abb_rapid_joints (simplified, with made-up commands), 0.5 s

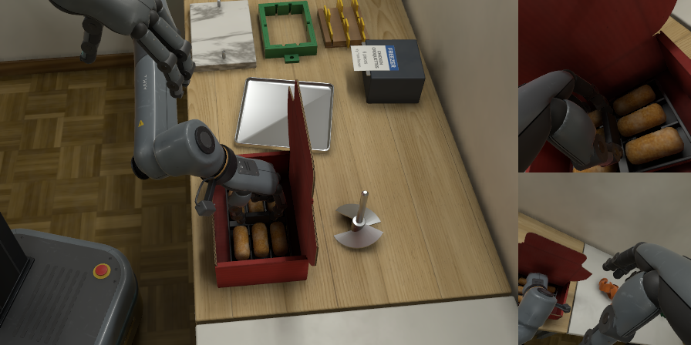R joints 84 66 -39 108 -103 101 -125, 495 -103 1276, 0 0 -100, 100 0 0, 96, tips 17 -13 122, 29 106 123, 6 107 125, -18 107 121. L joints 60 22 -80 81 28 -85 107, 616 -6 861, 0 0 -100, -88 -48 0, 25, tips 16 -17 123, 26 -72 125, 6 -45 63, -14 -43 57. Torso joints 702. Base. Camera 760 -611 1774, -14 60 -79, 98 22 -1
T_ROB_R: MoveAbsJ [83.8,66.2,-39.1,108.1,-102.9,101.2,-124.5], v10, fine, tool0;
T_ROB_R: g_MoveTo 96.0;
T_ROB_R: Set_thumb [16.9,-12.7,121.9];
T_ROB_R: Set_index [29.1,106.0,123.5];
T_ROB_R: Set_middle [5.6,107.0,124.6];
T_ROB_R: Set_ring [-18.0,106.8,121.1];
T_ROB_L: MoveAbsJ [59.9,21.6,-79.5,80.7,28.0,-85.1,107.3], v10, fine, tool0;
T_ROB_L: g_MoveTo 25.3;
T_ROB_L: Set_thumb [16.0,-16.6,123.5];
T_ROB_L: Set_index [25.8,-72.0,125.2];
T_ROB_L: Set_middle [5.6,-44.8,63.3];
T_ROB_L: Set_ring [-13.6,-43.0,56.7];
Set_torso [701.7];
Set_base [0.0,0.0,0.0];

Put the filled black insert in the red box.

T_ROB_R: Set_thumb [16.8,-12.7,121.9];
T_ROB_L: MoveAbsJ [59.7,21.5,-79.7,80.5,27.9,-85.0,107.5], v10, fine, tool0;
T_ROB_L: g_MoveTo 34.4;
T_ROB_L: Set_thumb [16.9,-10.8,123.5];
T_ROB_L: Set_index [27.0,-79.9,125.2];
T_ROB_L: Set_middle [5.6,-43.8,69.3];
T_ROB_L: Set_ring [-13.6,-42.0,61.7];
